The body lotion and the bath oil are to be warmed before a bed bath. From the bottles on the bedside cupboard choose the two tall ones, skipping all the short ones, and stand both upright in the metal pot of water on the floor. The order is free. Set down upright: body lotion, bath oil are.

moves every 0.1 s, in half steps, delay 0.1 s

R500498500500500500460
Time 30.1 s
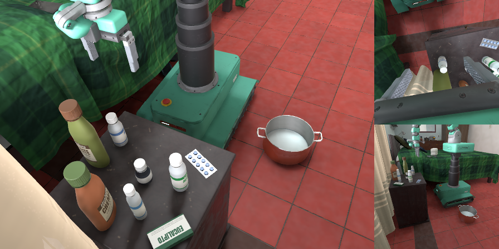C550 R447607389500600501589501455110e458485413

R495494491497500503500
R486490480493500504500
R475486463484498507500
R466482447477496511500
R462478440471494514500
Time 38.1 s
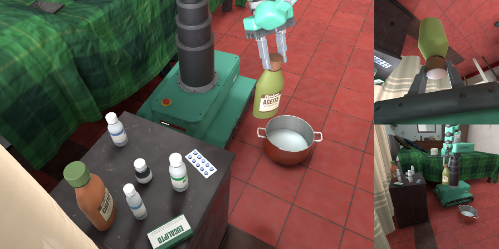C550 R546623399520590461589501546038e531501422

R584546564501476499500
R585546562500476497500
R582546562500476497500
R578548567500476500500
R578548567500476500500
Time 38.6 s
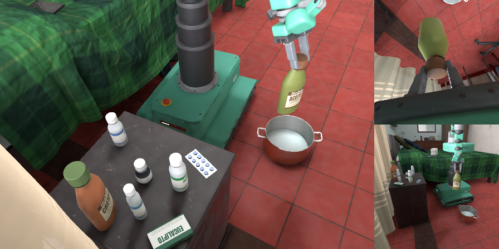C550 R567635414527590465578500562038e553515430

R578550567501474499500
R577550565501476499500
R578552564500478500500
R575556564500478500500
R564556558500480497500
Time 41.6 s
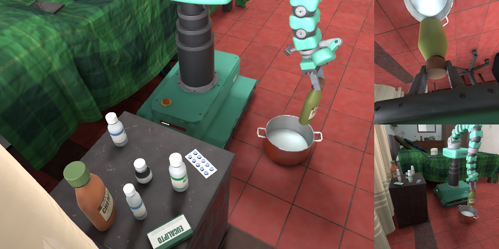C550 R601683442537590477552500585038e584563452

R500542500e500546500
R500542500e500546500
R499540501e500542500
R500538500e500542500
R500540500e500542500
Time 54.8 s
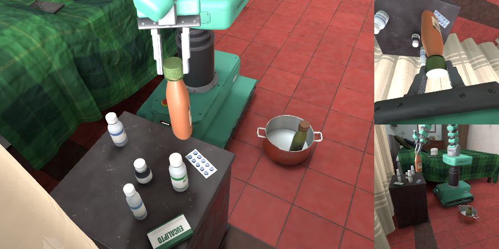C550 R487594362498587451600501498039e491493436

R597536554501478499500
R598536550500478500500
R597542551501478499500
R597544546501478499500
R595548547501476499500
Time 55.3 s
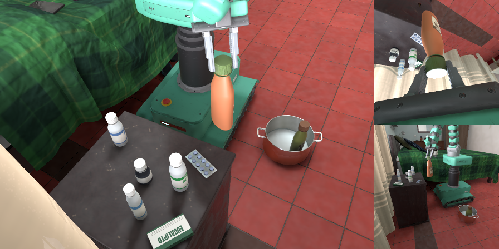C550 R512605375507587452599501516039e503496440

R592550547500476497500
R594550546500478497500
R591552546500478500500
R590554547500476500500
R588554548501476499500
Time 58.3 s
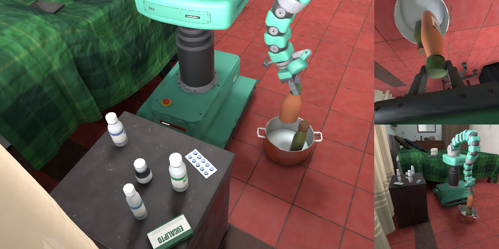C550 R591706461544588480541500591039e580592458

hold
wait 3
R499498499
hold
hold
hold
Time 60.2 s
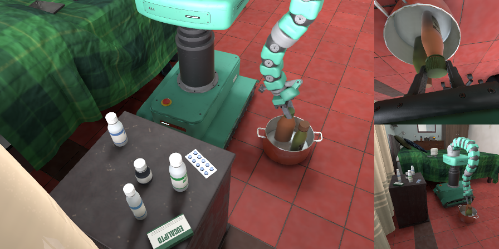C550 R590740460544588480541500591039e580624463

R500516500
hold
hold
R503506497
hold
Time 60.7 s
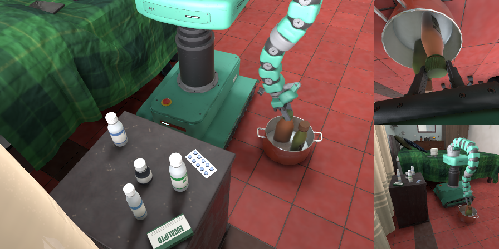C550 R590743461544588480541500591039e580628464

R503506497500500500525
R503502497
R501498499500500500529
hold
R501492499
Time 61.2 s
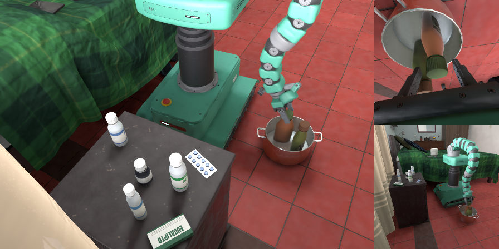C550 R590743460544588480541500591065e580628464

R497480500
R493464504
R486440508
R477422511
R479414510e486428474
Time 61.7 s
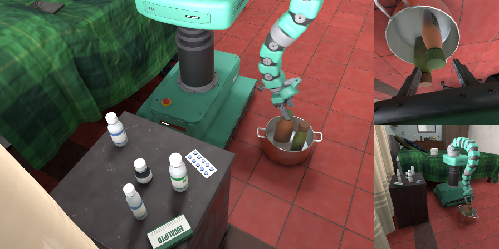C550 R589737461544587480541500591068e580621462

R479418512e483434477
R484436510e486450483
R487456507
R493478504
hold
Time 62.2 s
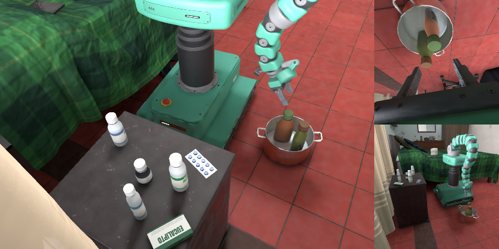C550 R584717463544587480541500591068e576605458

hold
hold
hold
hold
hold
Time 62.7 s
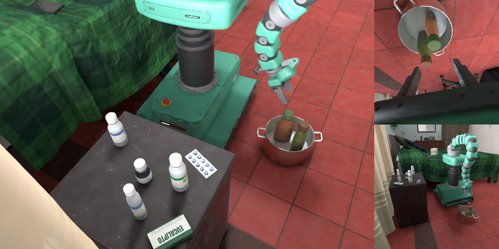C550 R583716463544588480541500591068e576604457

hold
hold
hold
hold
hold
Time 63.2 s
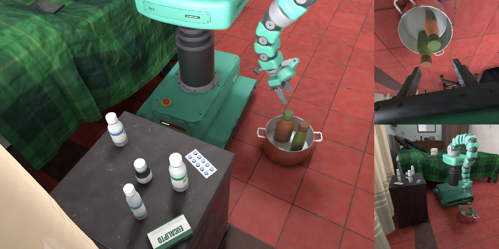C550 R583716463544588480541500591068e576604457

hold
hold
hold
hold
hold
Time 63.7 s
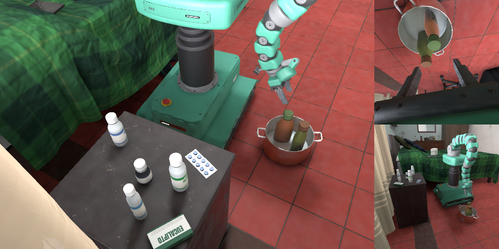C550 R583716463544588480541500591068e576604457

done
